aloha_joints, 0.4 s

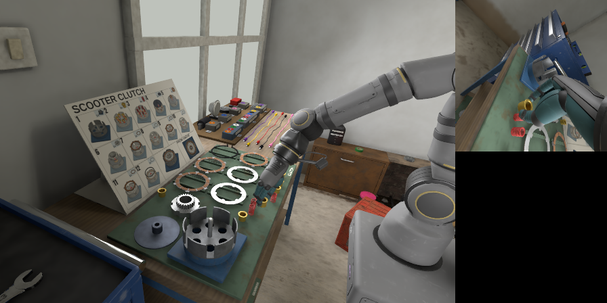R joints 11 -1 13 128 52 41 -109, 412 105 889, 17 -6 -98, 33 94 0, 7, tips 13 25 104, 13 52 105, 6 37 57. Torso joints 455. Base. Camera 303 620 1279, 35 -82 -45, -90 -42 7
[0.187, -0.012, 0.224, 2.238, 0.903, 0.713, -1.904, 0.08, 0.013, 0.025, 0.104, 0.013, 0.052, 0.105, 0.006, 0.037, 0.057, 0.455, 0.000, 0.000, 0.000]

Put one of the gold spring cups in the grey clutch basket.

[0.062, 0.227, 0.311, 1.851, 0.735, 0.768, -1.729, 0.00, 0.014, 0.034, 0.102, 0.015, 0.042, 0.102, 0.006, 0.037, 0.054, 0.455, 0.000, 0.000, 0.000]
